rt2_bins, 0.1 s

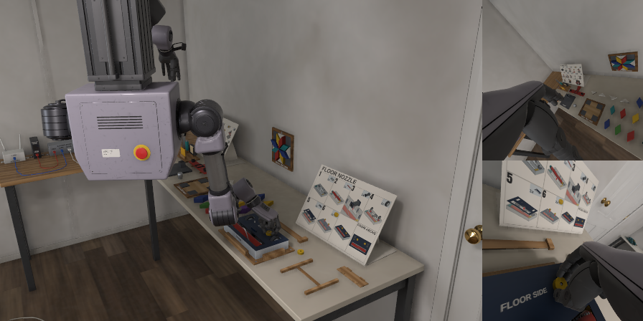R 377 -432 65, 1 -2 -100, -30 -96 1, 19, tips 12 29 124, 22 62 124, 5 64 124, -12 43 56, -28 40 51. L 643 -31 668, 0 0 -100, -100 0 0, 96, tips 15 12 123, 26 -105 124, 5 -106 125, -16 -106 122, -40 -102 103. Base. Camera -1198 -352 967, 94 2 -35, 1 -100 -2

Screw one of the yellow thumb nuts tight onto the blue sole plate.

0 127 128 129 127 127 104 244 128 128 128 128 128 128 128 128 128 128 128 128 128 128 128 128 128 128 128 128 128 0 128 128 128 128 128 128 128 128 128 128 128 128 128 128 128 128 128 128
